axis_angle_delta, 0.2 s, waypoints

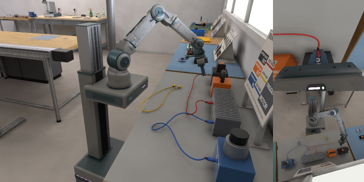R 515 425 61, 32 5 -95, -15 99 0, 13. Base. Camera 660 -1007 566, -39 81 -43, 90 43 0

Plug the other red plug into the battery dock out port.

position: 0.3 0.1 -0.2; rotation: 0.38 -0.01 -0.93 0.8; gripper: 0.0
base: 0.0 0.0 0.0
